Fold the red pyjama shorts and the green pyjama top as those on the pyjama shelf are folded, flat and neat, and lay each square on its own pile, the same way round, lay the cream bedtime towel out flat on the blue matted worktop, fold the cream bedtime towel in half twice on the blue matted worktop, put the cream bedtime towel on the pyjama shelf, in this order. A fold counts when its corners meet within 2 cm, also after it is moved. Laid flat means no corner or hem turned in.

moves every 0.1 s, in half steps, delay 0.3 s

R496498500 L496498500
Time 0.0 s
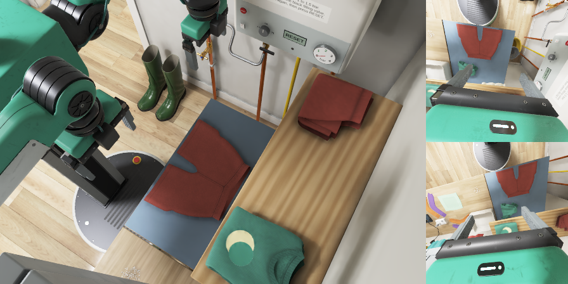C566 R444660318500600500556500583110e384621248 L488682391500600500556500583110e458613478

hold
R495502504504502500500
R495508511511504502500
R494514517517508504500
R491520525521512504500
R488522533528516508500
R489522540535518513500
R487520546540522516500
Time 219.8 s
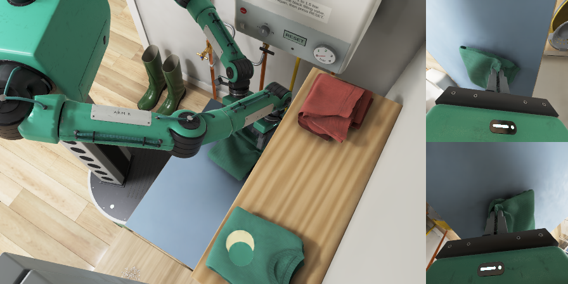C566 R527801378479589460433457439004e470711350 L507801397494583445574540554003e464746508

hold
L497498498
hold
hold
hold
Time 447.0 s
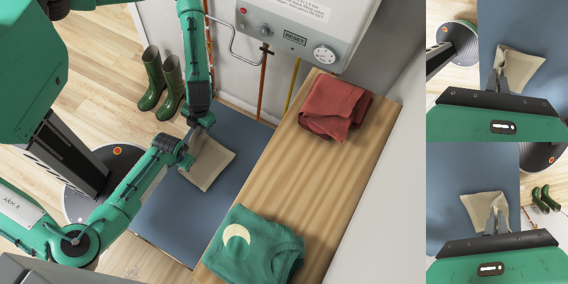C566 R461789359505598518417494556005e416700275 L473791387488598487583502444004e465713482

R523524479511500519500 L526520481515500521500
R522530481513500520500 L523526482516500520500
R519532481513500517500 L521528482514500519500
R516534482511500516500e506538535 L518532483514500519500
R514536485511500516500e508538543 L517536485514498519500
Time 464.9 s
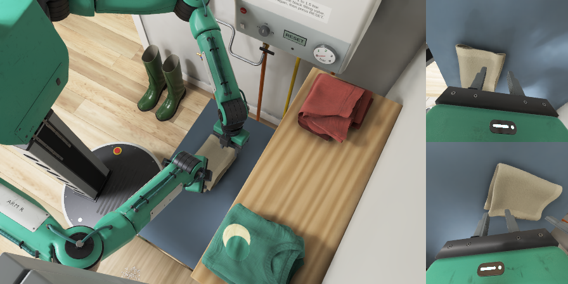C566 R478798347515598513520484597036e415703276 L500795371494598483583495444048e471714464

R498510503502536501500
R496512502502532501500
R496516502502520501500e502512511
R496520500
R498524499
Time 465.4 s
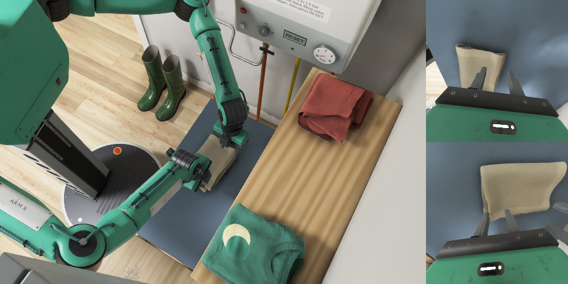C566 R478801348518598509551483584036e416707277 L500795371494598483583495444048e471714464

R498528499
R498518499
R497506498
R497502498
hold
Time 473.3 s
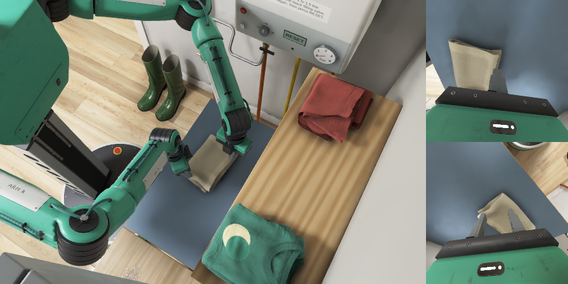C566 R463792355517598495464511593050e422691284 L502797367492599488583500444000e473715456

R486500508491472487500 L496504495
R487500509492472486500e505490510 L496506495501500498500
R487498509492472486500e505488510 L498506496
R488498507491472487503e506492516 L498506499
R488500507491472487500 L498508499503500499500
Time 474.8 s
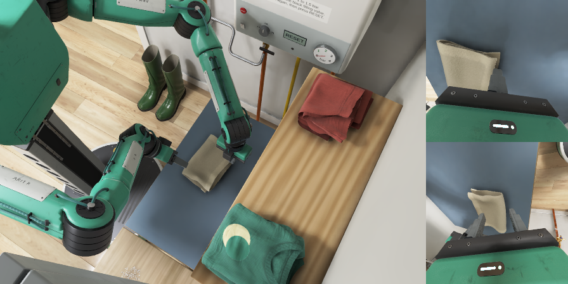C566 R457793361549587496426545550056e424691289 L502805365494599491583500444000e472719451

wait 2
L497500501
hold
L497500498
L495500497
L493500496
L492500495
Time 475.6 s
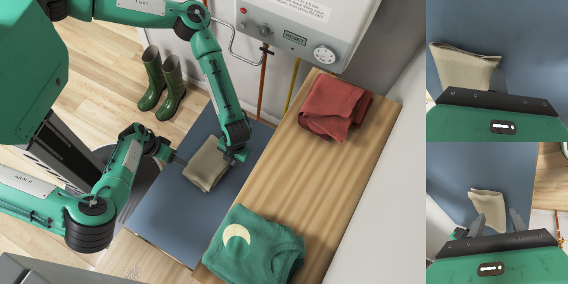C566 R457793361551586495427547550056e425692290 L502809365494599491583500444000e471720450

L493500493
L493498493
L493498493
L493500493
L493500496
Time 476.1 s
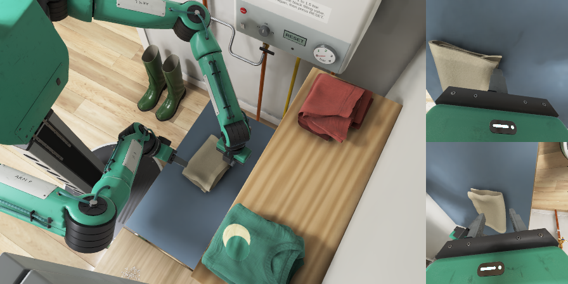C566 R457793362551586495427547550056e425692290 L501809364494599491583500444000e471721449

L493498496
hold
hold
hold
L494500498
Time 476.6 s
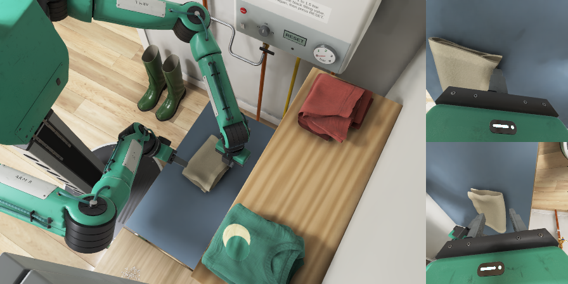C566 R457793362551586495427547550056e425692290 L501809363494599491583500444000e471721448

L492500497
L490498496
L490496496
L494494498498500499500
L497488498497500498500
L498478499496500500500
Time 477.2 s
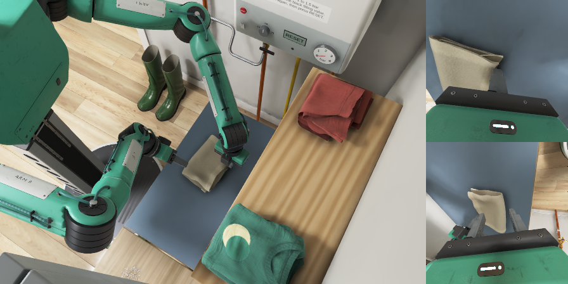C566 R457793361551586495427547550056e425692290 L500809363494599491583500444000e471721448

L498470499496500500500
L497464501496500500500
L498462499496500500500
L498474499
hold
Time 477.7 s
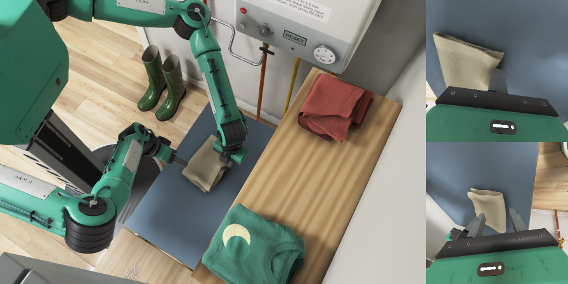C566 R457793361551586495427547550056e425692290 L499805362494599489583498444000e472719451

hold
hold
L495498511503500499510
L491498525506500499515
L491496530507498497500
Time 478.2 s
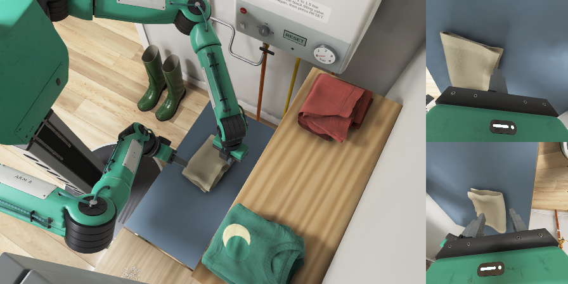C566 R457793361551586495427547550056e425692290 L499800362495599487583497444000e472718453

L491496525508500498507
L494498520507500500500
L495500516507500500500
L495506511506500499500
L497514508
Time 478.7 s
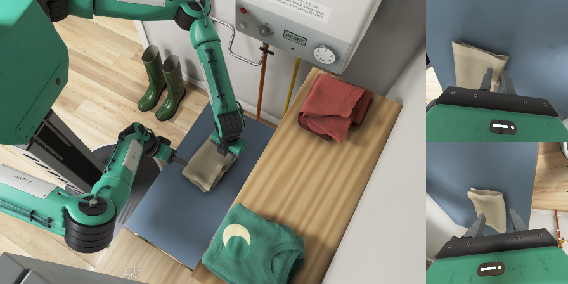C566 R457793362551586495427547550056e425692290 L498800368496600492583499444022e472716457

L497524508501500498500e499508490
L496528507e499508490
L498524503501500498500
L499518502
L497508501
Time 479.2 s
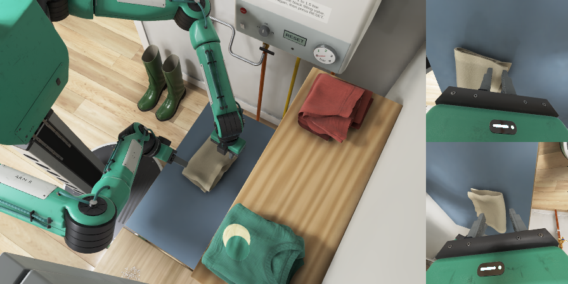C566 R457793362551586495427547550056e425692290 L498805371496600495583500444022e472717457

L497502501501500498503
L496494502497500498500
L494488501493500496500
L493478503492500495500
L491466504492500495505
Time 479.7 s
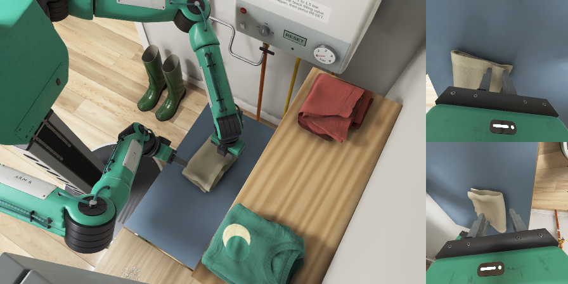C566 R457793361551586495427547550056e425692290 L498808372497600495583499444024e471718456

L490456505492500495500
L488452504492500495500
L492466502
hold
hold
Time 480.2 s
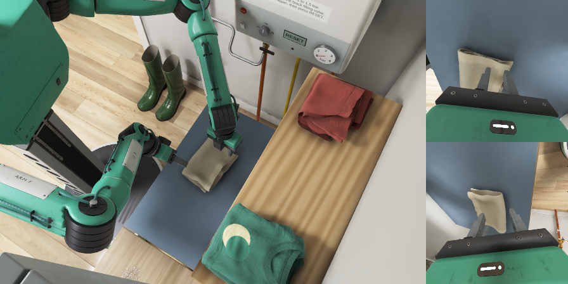C566 R457793362551586495427547550056e425692290 L496800373502599488583491444030e471716464

hold
R504500500502500504500 L471498512494502498507
R512502503505500510500 L445496527489502495513
R517502506506500513500 L436496533487502494500
R515502507506502513500 L441496529489502495507
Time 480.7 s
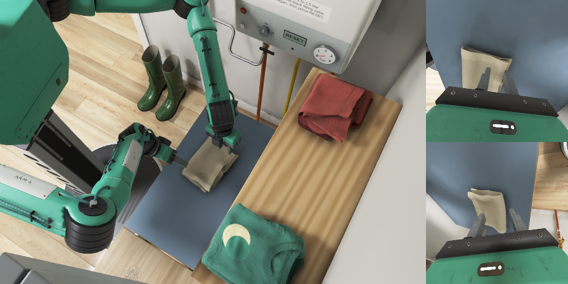C566 R457794361551586495427546550056e425692290 L495797373503599486582490444031e471714466

R512506503508502514500 L449498524489500495500e481500545
R511508502508500514500 L457498520489500495506e483496541
R507510500508500514500 L465498513488502497500
R502510501507502512500 L476500508488502497500
R500510500505500508500 L488500504
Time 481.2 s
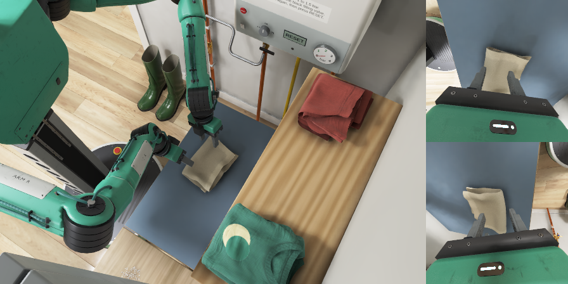C566 R461795363540592500422534553056e425691290 L481797381508596475581479445056e465715481

R498512499 L493504503
R497514498500500500500 L496508500
R497518498 L496514500
R498520499 L496518500
R496522500 L497524501
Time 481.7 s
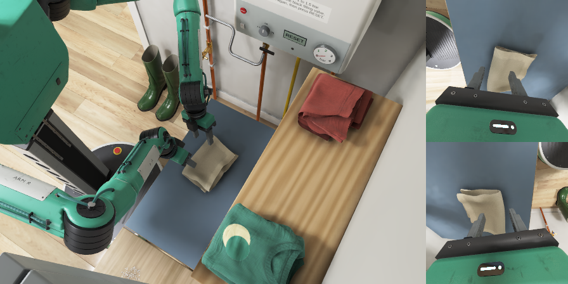C566 R462798363532595503420526554056e424692289 L477798383509594468580474446056e462715487

R494522501 L497526501
R497524501e494530498 L496528500
R496528500e489546495 L497532498
R496526500 L497530498
R496516500 L497518501
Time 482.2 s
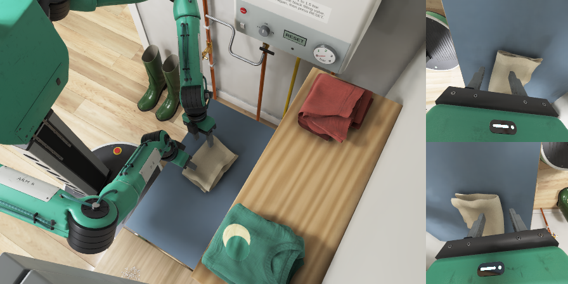C566 R462805364533595503420526554056e424699290 L476805383509594469580474446056e461718486

R496504500 L497506501
hold
hold
R502500497498500496492 L502502497499500494492
R506500494495500492484 L505502496495500492484
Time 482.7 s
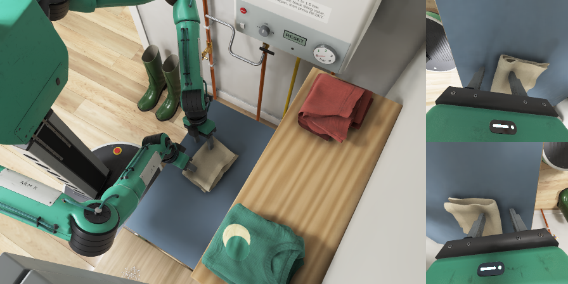C566 R462809364533594503420526554056e422704290 L476809383509594468580474446055e461720485

R507500493494500491500 L506500494492500490500
R506498494494500491492 L507500493493500488492
R504498493495500490500 L507500493495500490500
R503498495495500490495 L503500495494500491495
R503498495495500492500 L504500493495500492500
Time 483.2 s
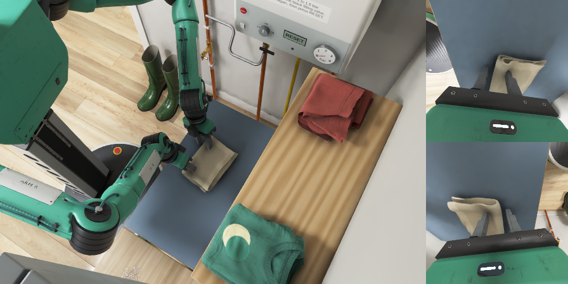C566 R463809363537593500421532553032e423704290 L478809383514593465579468447032e460721486

R502498497496500495493 L503500495496500495494
R503500495498500496500 L504500493496500495500
R503500495498500496494 L502498497498500496494
R503498495498500496500 L502498497498500496500
R503500495496500495494 L503500495498500496493
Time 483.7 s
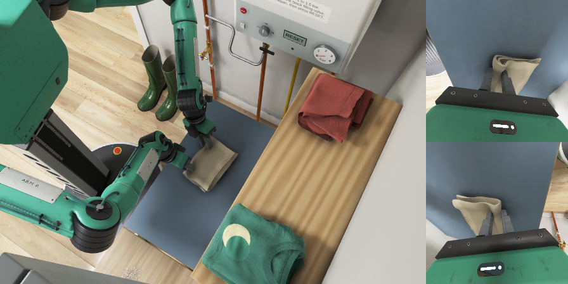C566 R464809362543590496424539551021e423705291 L479809381520590461576461448021e459723487

R503500495 L503500495498500496500
R503502492498502496494e495514497 L504500493496500495493
R503502492498502496500e495516497 L504500493496500495500
R501504491496500495495e497510501 L503504495499500494495
R503504492496500495495e500506504 L502506497498500496495
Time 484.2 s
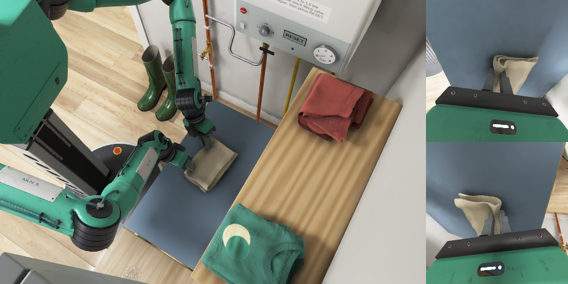C566 R466808362547588494425543550010e423706292 L480808381523588459575457450010e458723488

R502504494497500498495 L502506497498500496495
hold
hold
hold
hold
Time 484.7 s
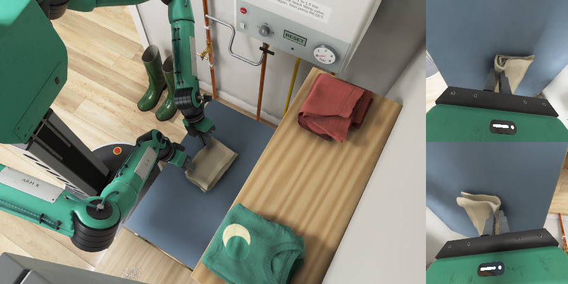C566 R466808362550586492427547549009e422707292 L481808381527586457573453451009e457724489

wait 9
R505490489 L503492495
R510476485 L507478493
R511466486 L509466489
R508460491 L508458491
R506456494 L506456494
R506458494 L505458496
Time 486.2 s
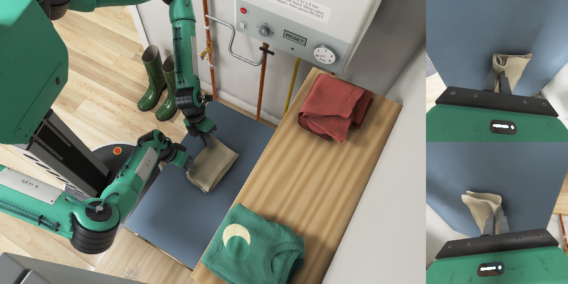C566 R468805360549587492427547549009e422705291 L482805379526586457573453450009e458723489

R507458493e503470492 L506458494
R505458492e503466492 L507458493
R507458493e501468491 L507456493
R506456494e502468494 L507454493
R504454493 L507456493
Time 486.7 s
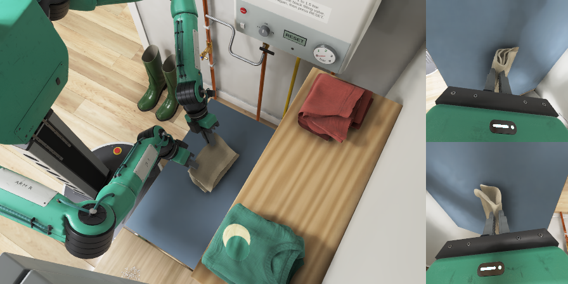C566 R470794358550586492427547549009e423697288 L484794378526586457573453450009e460718489

R504454493 L504454493e512476496
R505454492 L504452493
R505454492 L506454494
R503452495 L504454493
R503454495 L503454495
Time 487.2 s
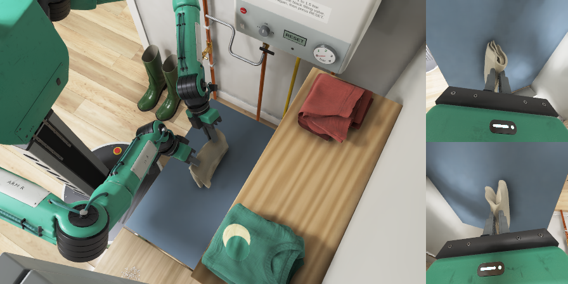C566 R472783357549587492426547549009e423688285 L487782376526586457573453450009e462713490

R502470497 L501470498
L498488499
hold
hold
hold
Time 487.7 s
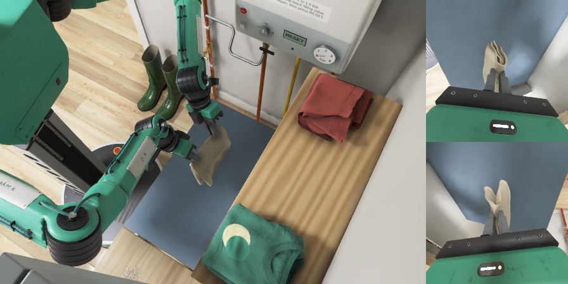C566 R474773356549587492426547549009e422681282 L488773376526586457573453450009e463708490

hold
R494500498
hold
hold
hold
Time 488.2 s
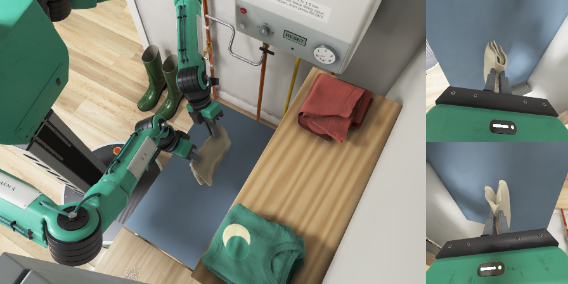C566 R474773356549587492426547549009e422681282 L488773375526586457573453450009e463708490

hold
hold
hold
hold
hold
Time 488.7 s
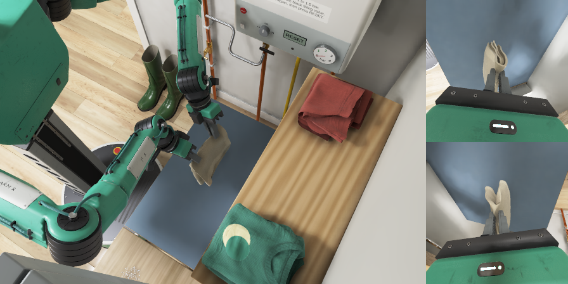C566 R474773356549587492426547549009e422681282 L488773375526586457573453450009e463708490

hold
hold
hold
hold
hold
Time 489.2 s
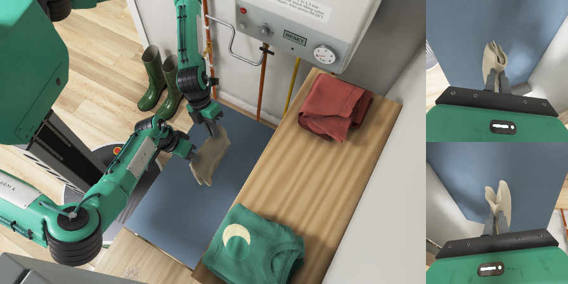C566 R474773356549587492426547549009e422681282 L488773375526586457573453450009e463708490

hold
hold
hold
hold
hold
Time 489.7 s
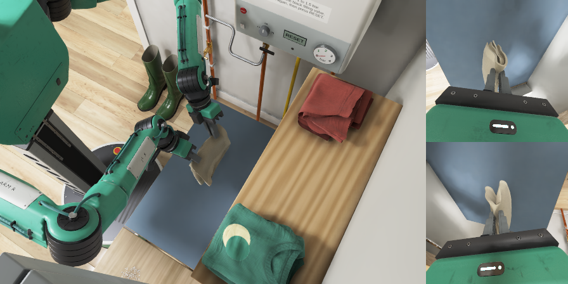C566 R474773356549587492426547549009e422681282 L488773375526586457573453450009e463708490

hold
hold
hold
hold
hold
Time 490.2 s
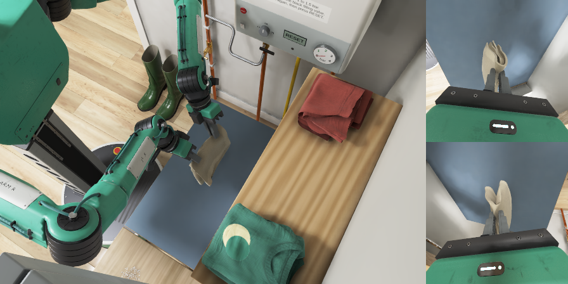C566 R474773356549587492426547549009e422681282 L488773375526586457573453450009e463708490

hold
hold
hold
R500464496499502497500e498474499 L502464497
R503432495498502496500e496450495 L505432496498500496500
